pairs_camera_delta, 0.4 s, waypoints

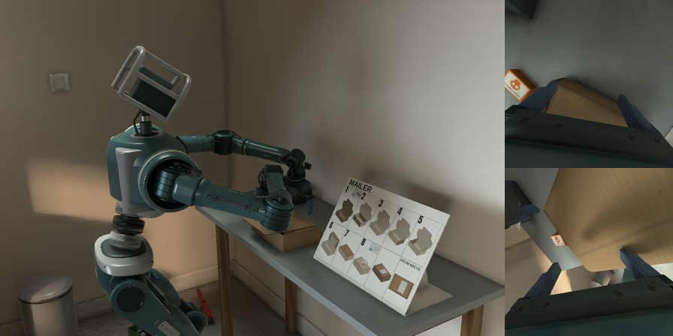R 42 148 1900, -12 62 78, 5 79 -62, 109. L 178 145 2010, 11 86 51, 65 32 -69, 110. Base. Camera 811, -3 -96 -29

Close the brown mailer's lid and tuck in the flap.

R: position x=-15 y=+7 z=-5 rotation rx=-0.1 ry=-1.1 rz=+0.1 grip=+1 | L: position x=-5 y=+21 z=+3 rotation rx=+0.0 ry=-0.5 rz=-0.1 | base forward=+0 left=+0 turn_left=+0.0
